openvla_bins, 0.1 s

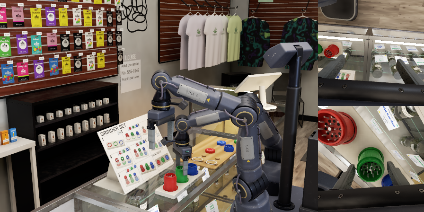R 105 295 1674, 0 97 23, -36 -22 91, 68. L 9 127 1304, 1 97 23, -55 19 -81, 110. Base. Camera 748, 0 -97 -23

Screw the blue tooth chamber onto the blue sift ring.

128 126 128 128 128 128 157 128 128 128 128 128 128 255 128 128 128
